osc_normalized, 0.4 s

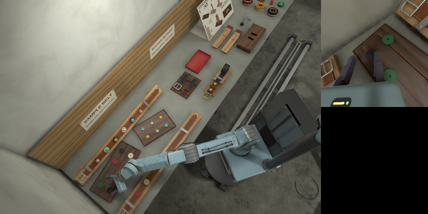R 933 20 65, 83 17 -54, 19 -98 0, 45. Base. Camera 639 283 1419, -9 -44 -89, -96 29 -5

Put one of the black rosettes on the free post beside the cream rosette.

[0.085, -0.007, -0.077, -0.003, -0.010, -0.146, -0.24, 0.000, 0.000, 0.000]
